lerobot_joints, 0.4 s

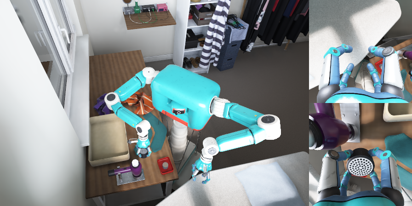R joints 77 33 -74 106 66 -79 -92, 443 -31 141, 25 15 -96, -97 0 -26, 50, tips 0 -31 122, 32 0 122, 0 32 122, -32 0 122. L joints 126 88 -123 125 -91 60 36, 440 352 280, 37 5 -93, 87 -37 32, 53, tips 0 33 123, 34 0 123, 0 -34 123, -33 0 123. Torso joints 436. Base. Camera 952 431 1382, -54 -39 -74, -58 81 0
{"right_j1.pos": 77.2, "right_j2.pos": 32.6, "right_j3.pos": -73.6, "right_j4.pos": 105.7, "right_j5.pos": 66.0, "right_j6.pos": -79.1, "right_j7.pos": -92.0, "right_grip.pos": 40, "right_thumb_x.pos": 0.0, "right_thumb_y.pos": -31.3, "right_thumb_z.pos": 122.0, "right_index_x.pos": 31.6, "right_index_y.pos": 0.0, "right_index_z.pos": 122.3, "right_middle_x.pos": 0.0, "right_middle_y.pos": 32.1, "right_middle_z.pos": 122.1, "right_ring_x.pos": -31.8, "right_ring_y.pos": 0.0, "right_ring_z.pos": 122.1, "left_j1.pos": 126.0, "left_j2.pos": 88.0, "left_j3.pos": -122.8, "left_j4.pos": 125.1, "left_j5.pos": -90.8, "left_j6.pos": 60.2, "left_j7.pos": 36.2, "left_grip.pos": 42, "left_thumb_x.pos": 0.0, "left_thumb_y.pos": 33.2, "left_thumb_z.pos": 122.7, "left_index_x.pos": 33.6, "left_index_y.pos": 0.0, "left_index_z.pos": 123.0, "left_middle_x.pos": 0.0, "left_middle_y.pos": -33.7, "left_middle_z.pos": 122.7, "left_ring_x.pos": -33.3, "left_ring_y.pos": 0.0, "left_ring_z.pos": 122.6, "t1.pos": 435.7, "forward.pos": 0.0, "left.pos": 0.0, "turn_left.pos": 0.0}

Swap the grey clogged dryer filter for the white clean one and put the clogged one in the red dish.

{"right_j1.pos": 87.2, "right_j2.pos": 34.4, "right_j3.pos": -69.8, "right_j4.pos": 96.1, "right_j5.pos": 80.7, "right_j6.pos": -83.8, "right_j7.pos": -119.6, "right_grip.pos": 28, "right_thumb_x.pos": 0.0, "right_thumb_y.pos": -0.3, "right_thumb_z.pos": 106.0, "right_index_x.pos": -11.4, "right_index_y.pos": 0.0, "right_index_z.pos": 95.3, "right_middle_x.pos": 0.0, "right_middle_y.pos": -9.9, "right_middle_z.pos": 96.1, "right_ring_x.pos": 11.2, "right_ring_y.pos": 0.0, "right_ring_z.pos": 96.1, "left_j1.pos": 126.0, "left_j2.pos": 88.0, "left_j3.pos": -122.8, "left_j4.pos": 125.1, "left_j5.pos": -90.8, "left_j6.pos": 60.1, "left_j7.pos": 36.2, "left_grip.pos": 43, "left_thumb_x.pos": 0.0, "left_thumb_y.pos": 33.3, "left_thumb_z.pos": 122.7, "left_index_x.pos": 33.2, "left_index_y.pos": 0.0, "left_index_z.pos": 122.9, "left_middle_x.pos": 0.0, "left_middle_y.pos": -33.9, "left_middle_z.pos": 122.7, "left_ring_x.pos": -32.9, "left_ring_y.pos": 0.0, "left_ring_z.pos": 122.5, "t1.pos": 435.7, "forward.pos": 0.1, "left.pos": 0.0, "turn_left.pos": 0.0}
